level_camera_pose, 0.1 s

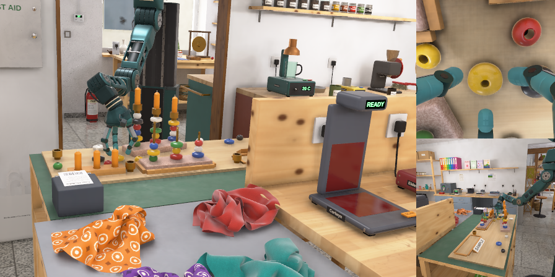R -294 471 1544, 0 100 0, -99 0 14, 56, tips 0 -36 152, 31 18 152, -32 18 152. Base. Camera 525, 2 26 97, 100 -6 0
R426618636500600500401500514056t500500500i500500500m500500500 B500500500

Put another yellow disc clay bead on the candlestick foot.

R426621636500600500401500514051t500503500i497498500m503498500
